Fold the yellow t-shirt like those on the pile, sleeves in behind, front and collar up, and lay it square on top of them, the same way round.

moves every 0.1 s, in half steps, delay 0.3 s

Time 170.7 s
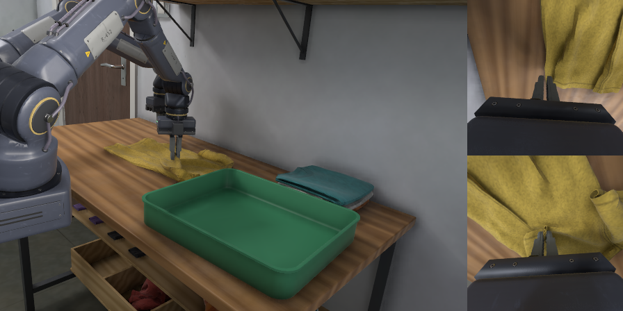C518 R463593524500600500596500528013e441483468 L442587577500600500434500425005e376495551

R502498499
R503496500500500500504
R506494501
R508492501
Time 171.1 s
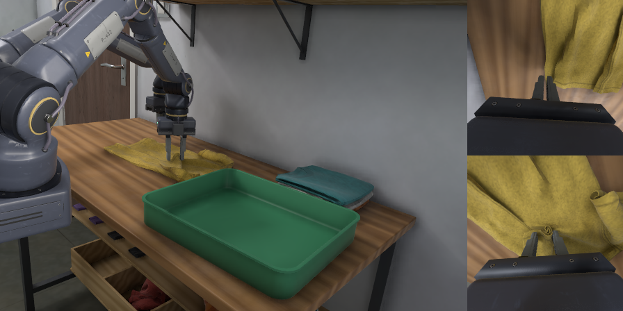C518 R463593524500600500596500529030e440483468 L442587577500600500434500425005e375495551

R506484501500496500500
R500476497500492500500
R498470497500488500500
R495468496500486500500
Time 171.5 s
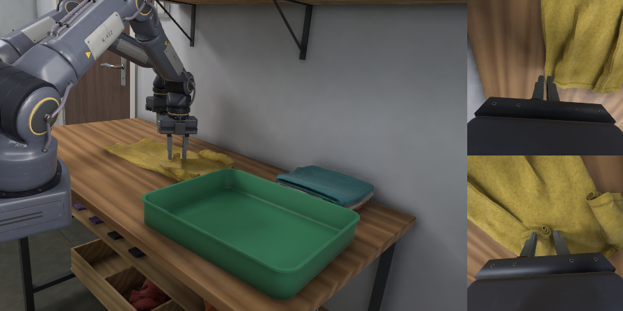C518 R464591525500600500595500530034e441483468 L442587577500600500434500425005e376495551

R494468495500484500500
R492474493500482500500
R490484493500478500500
R486494491500476500500
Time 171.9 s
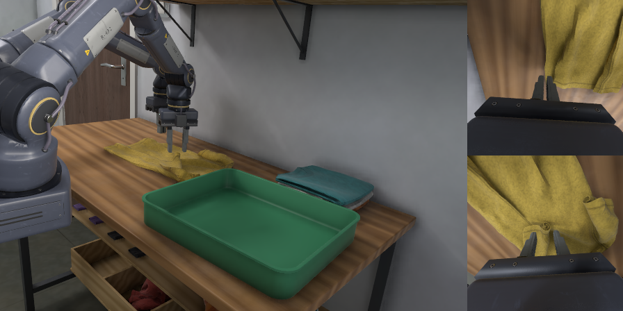C518 R464585524500600500592500539034e441480465 L442587577500600500434500425005e376495551

R482500486500476500500
R478500484500474500500
R475498484500474500500
R476500481500478500500
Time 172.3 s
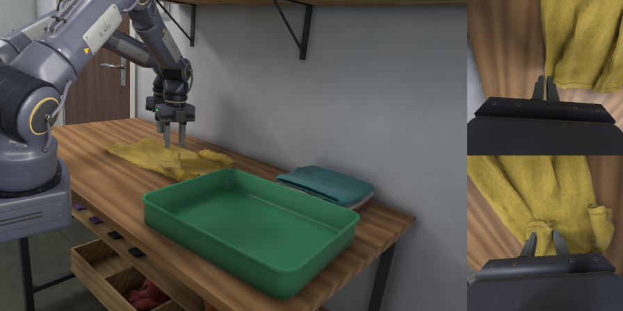C518 R461583522500600500584500554034e441477463 L442587577500600500434500425005e376495551

R477500482500482500500e491490494
R479500486500486500500
R486500491500492500500
hold
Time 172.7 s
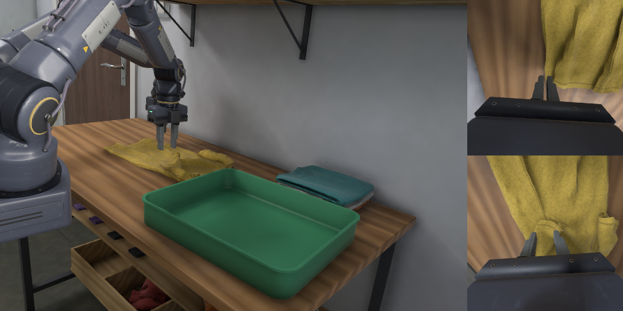C518 R456584519500600500574500568034e440475461 L442587577500600500434500425005e376495551

hold
hold
R502502496500508500500
R502504493500518500500
R501508492501526502500
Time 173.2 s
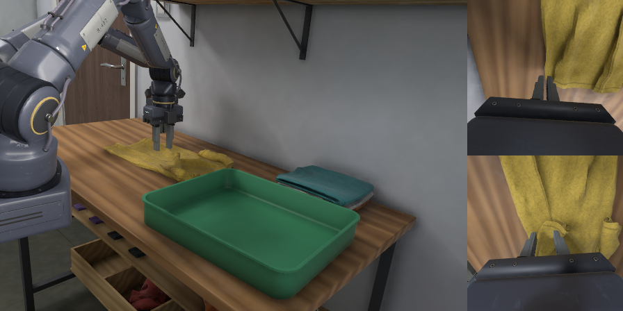C518 R454584518501600500571500570034e439474460 L442587577500600500434500425005e376495551

R500510490501530502500
R500512490500534500500
R500512493500536500500
R501514494502532499500
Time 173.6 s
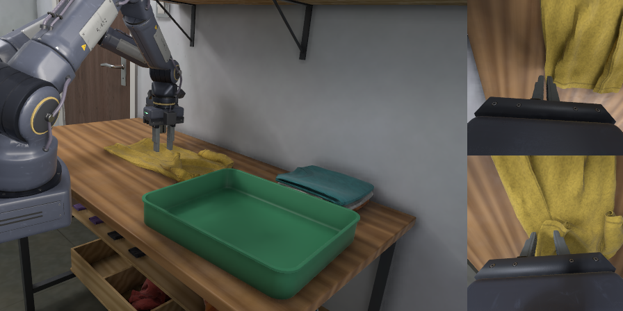C518 R455585517500600500581500559034e438474461 L442587577500600500434500425005e376495551

R500516497500524500500
R500516497500512500500
R500516497
R500516497
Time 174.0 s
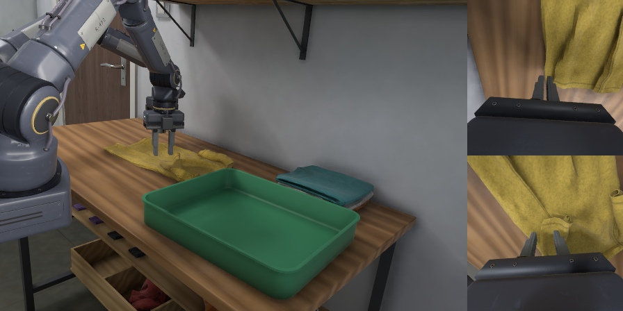C518 R455588516500600500592500538034e436475463 L442587577500600500434500425005e376495551

R499514498
R499512498
R499508498
R500504497
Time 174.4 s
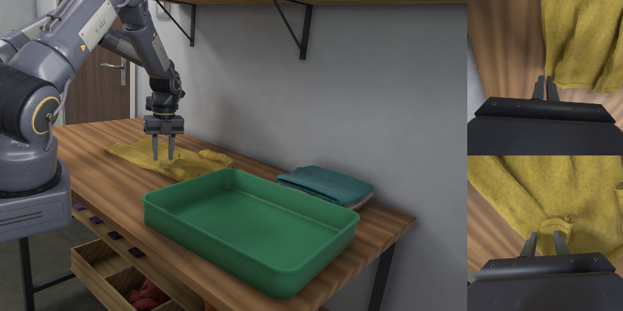C518 R455592516500600500594500535034e437477464 L442587577500600500434500425005e376495551

R500500497500500500495
hold
R502498499500500500490
R503498500
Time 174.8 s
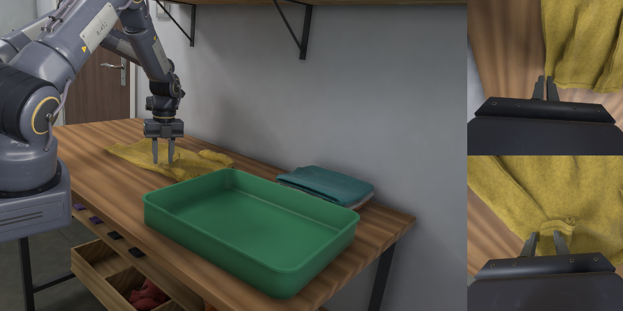C518 R455594516500600500594500535034e437478465 L442587577500600500434500425005e376495551

R504500499500500500495
hold
R504498499500500500495
hold
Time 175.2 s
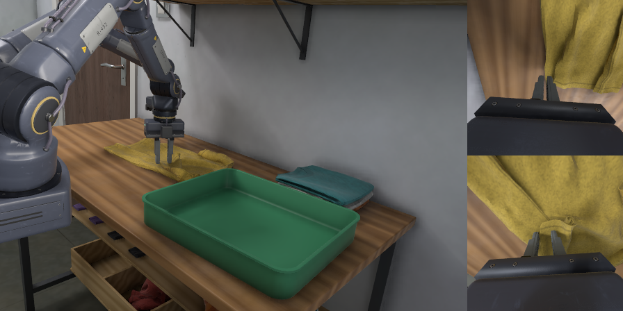C518 R455594517500600500594500535019e438478465 L442587577500600500434500425005e376495551

R503498500502500499495
R503500500502500499496
R504498499500500500497
hold
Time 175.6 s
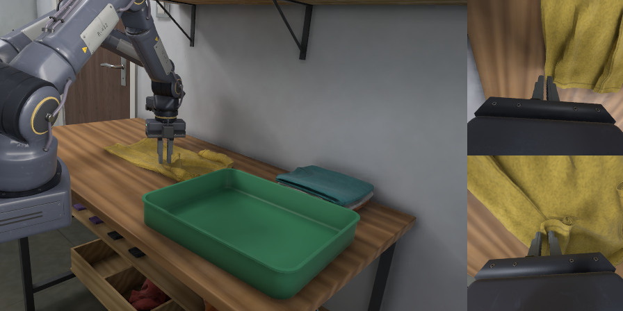C518 R456594517500600500594500535009e438478465 L442587577500600500434500425005e376495551

R503498498
R504500499501500502495
R504500499501500502495
hold
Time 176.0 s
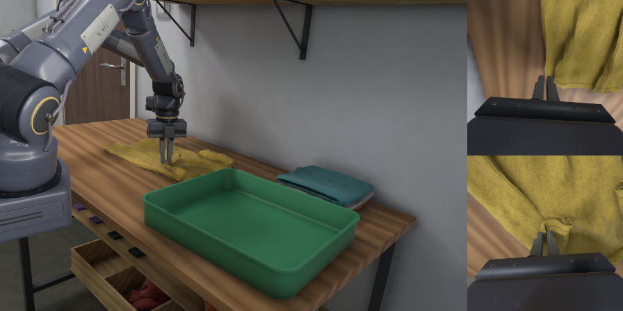C518 R457594517500600500594500535010e438479465 L442587577500600500434500425005e376495551

hold
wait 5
R500490497500502500500
R502482499501506502500
R504476499501508504500
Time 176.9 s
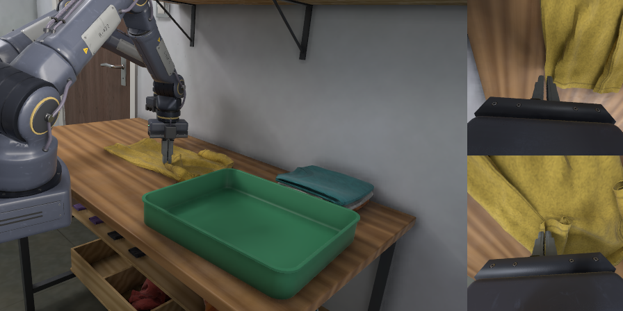C518 R458594517499600500594500535003e439479465 L442587577500600500434500425005e376495551

R507476500499508506500
R510476500499508506500
R513478500499510506500
R517482502500512507500
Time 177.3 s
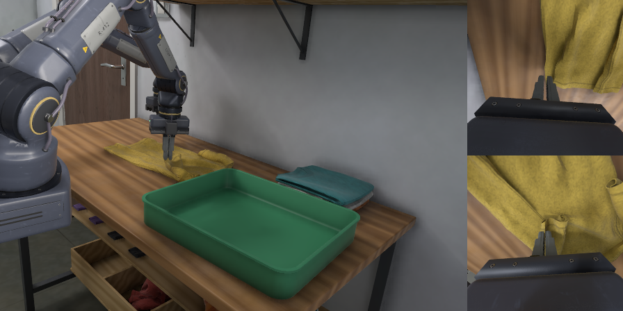C518 R459590517497600501595503530003e440477463 L442587577500600500434500425005e376495551

R520488503500514510500
R526492505499516516500
R532494506499518518500
R536496508499518518500
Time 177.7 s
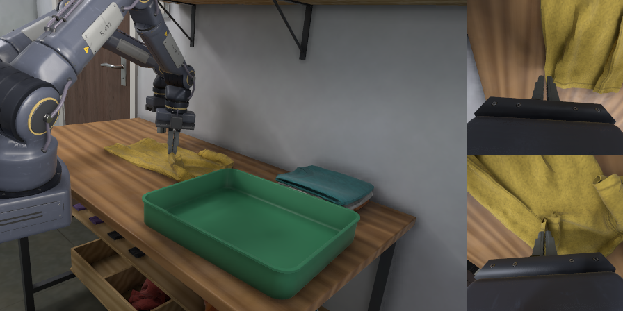C518 R462586518491600501597508522003e443478462 L442587577500600500434500425005e376495551

R538496507499518516500
R532500506498516517500
R526502505498516517500
R524510505498514517500
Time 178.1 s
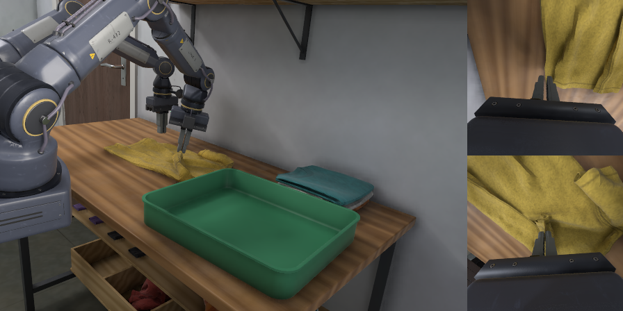C518 R470585520479598502597521509003e452484461 L442587577500600500434500425005e375495551

R522514503498512514500
R520518503498512511500
R514518502498510511500
R511516502498508511500
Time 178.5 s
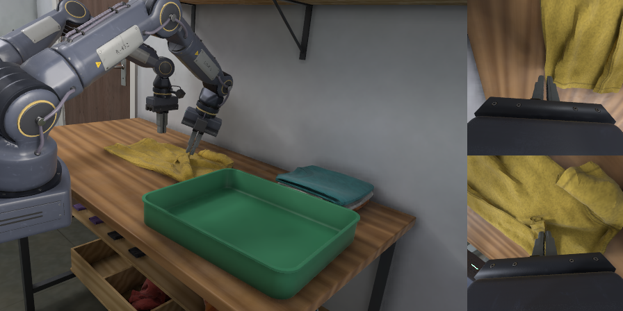C518 R475587522467594502594533498003e459492462 L442587577500600500434500425005e375495551

R508512501499506508500
R504506499500504503500
hold
hold
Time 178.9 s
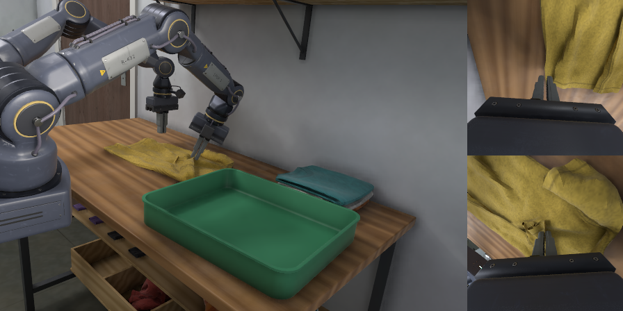C518 R478591523460592503591540492003e463499463 L442587577500600500434500425005e375495551

hold
R497500492501500502500
R496500488
R495498484
R496498485500500500510
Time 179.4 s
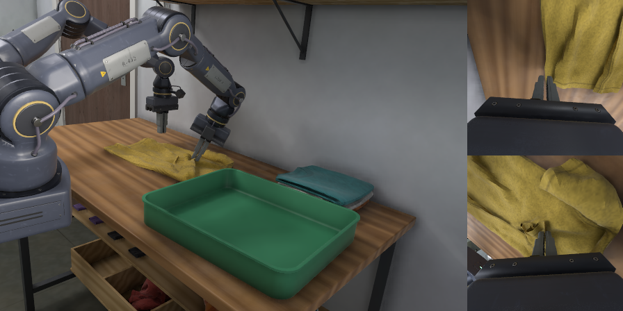C518 R478591522460592504591540491003e463499463 L442587577500600500434500425005e375495551

R497500490
hold
hold
R499498498500500500506
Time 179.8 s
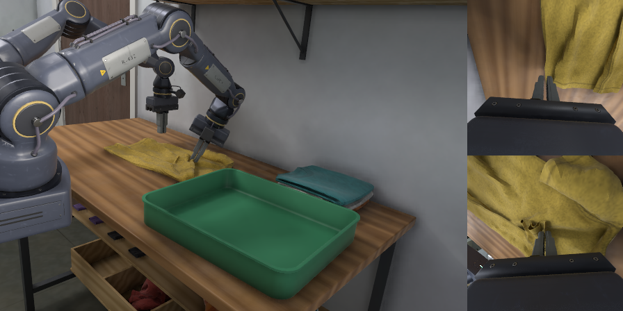C518 R478591520460591504591541491003e463497462 L442587577500600500434500425005e375495551

R502498499
R503498498
R505498496
R505498496
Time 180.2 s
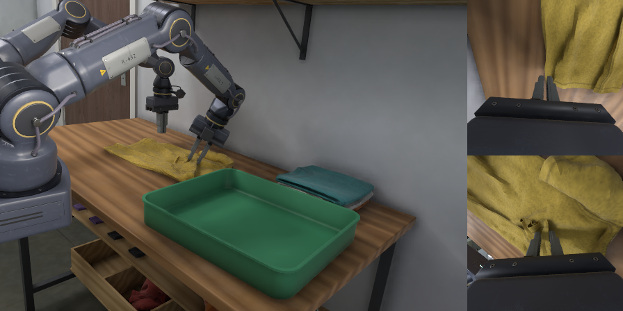C518 R478591520460591504591541491019e464497462 L442587577500600500434500425005e375495551

R506498498500500493500
R506500498499500486500
R513502498498500477500e472480513
R522504496498500471500e468480517
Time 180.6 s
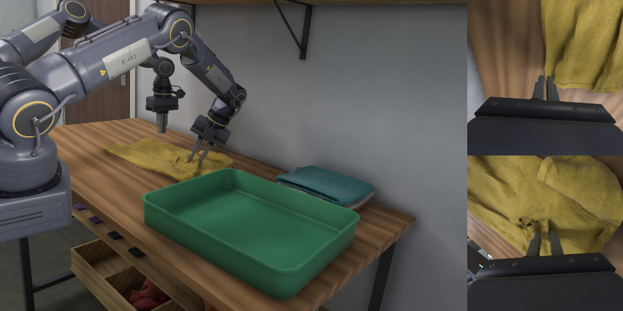C518 R479591519460592504591540491019e463497462 L442587577500600500434500425005e375495551

R525506496496500468500
R526506495497500470500
R525502496499500476500
R524496495500500483500
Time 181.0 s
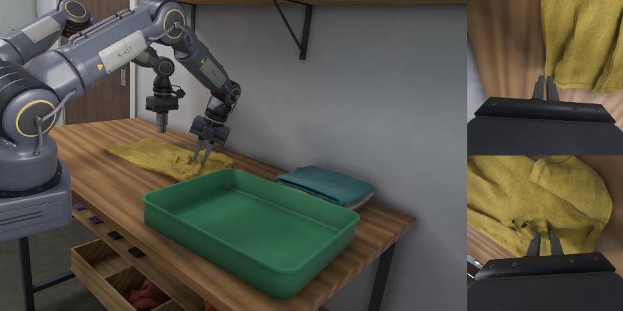C518 R483592519477597502597523490019e457492464 L442587577500600500434500425005e376495551

R518488497498502491500
R510480500499504496504
R507472500499508496500
R508468501499510496507
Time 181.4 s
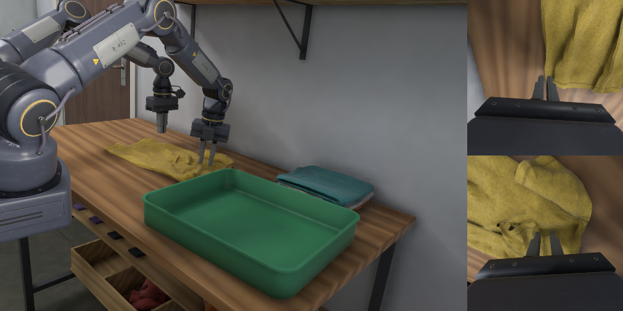C518 R488593518493600501599507490019e453490465 L442587577500600500434500425005e375495551

R510466503499510496500
R510468507501510494508
R512476509500512493500
R513484510501516494500
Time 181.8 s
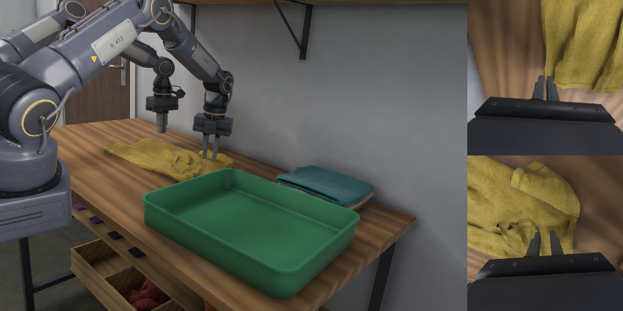C518 R490587519496600500599504484026e451487465 L442587577500600500434500425005e375495551

R512492519505520494500
R509498526510524493504
R505500534512528493500
R505500539512528493500
